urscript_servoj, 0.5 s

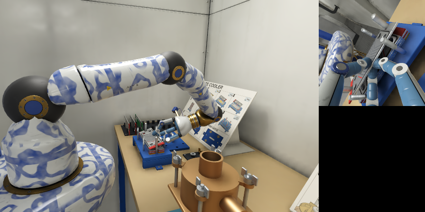R joints 8 72 15 61 19 108 26, 450 111 927, -81 45 -37, 35 -12 -93, 0, tips 0 -9 146, 5 4 146, -5 4 144. Torso joints 577. Base. Camera 53 -462 1232, 56 79 -25, 82 -57 2
servoj([0.1361, 1.2572, 0.2610, 1.0707, 0.3275, 1.8783, 0.4482])
rq_move(255)
set_thumb([0.000, -0.009, 0.146])
set_index([0.005, 0.004, 0.146])
set_middle([-0.005, 0.004, 0.144])
set_torso([0.577])
set_base([0.000, 0.000, 0.0000])

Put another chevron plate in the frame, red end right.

servoj([0.1341, 1.2672, 0.2607, 1.0357, 0.3283, 1.8997, 0.4551])
rq_move(245)
set_thumb([0.000, -0.013, 0.145])
set_index([0.008, 0.006, 0.146])
set_middle([-0.009, 0.006, 0.144])
